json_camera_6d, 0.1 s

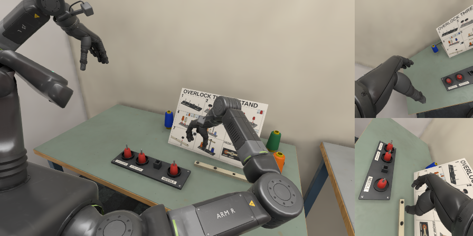R 81 101 779, -2 88 47, -64 -38 67, 59, tips 15 10 125, 23 84 126, 6 84 126, -10 41 66, -22 39 60. L -299 -198 684, -1 88 47, -32 44 -84, 96, tips 15 12 123, 21 -106 124, 4 -106 125, -13 -107 122, -28 -104 102. Base. Camera 1333, 1 -88 -47
{"right": {"position": [0.081, 0.101, 0.779], "rotation": [-0.769, 0.290, -0.570, -0.639, -0.376, 0.671], "gripper": 0.059, "thumb": [0.015, 0.010, 0.125], "index": [0.023, 0.084, 0.126], "middle": [0.006, 0.084, 0.126], "ring": [-0.010, 0.041, 0.066], "little": [-0.022, 0.039, 0.060]}, "left": {"position": [-0.299, -0.198, 0.684], "rotation": [0.947, 0.164, -0.277, -0.321, 0.442, -0.837], "gripper": 0.096, "thumb": [0.015, 0.012, 0.123], "index": [0.021, -0.106, 0.124], "middle": [0.004, -0.106, 0.125], "ring": [-0.013, -0.107, 0.122], "little": [-0.028, -0.104, 0.102]}, "base": [0.000, 0.000, 0.000]}

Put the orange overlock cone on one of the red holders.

{"right": {"position": [0.138, 0.100, 0.772], "rotation": [-0.860, 0.234, -0.454, -0.511, -0.415, 0.753], "gripper": 0.059, "thumb": [0.015, 0.010, 0.125], "index": [0.023, 0.084, 0.126], "middle": [0.006, 0.084, 0.126], "ring": [-0.010, 0.041, 0.066], "little": [-0.021, 0.039, 0.060]}, "left": {"position": [-0.299, -0.198, 0.685], "rotation": [0.947, 0.163, -0.276, -0.320, 0.443, -0.838], "gripper": 0.096, "thumb": [0.015, 0.012, 0.123], "index": [0.021, -0.106, 0.124], "middle": [0.004, -0.106, 0.125], "ring": [-0.013, -0.107, 0.122], "little": [-0.028, -0.104, 0.102]}, "base": [0.000, 0.000, 0.000]}
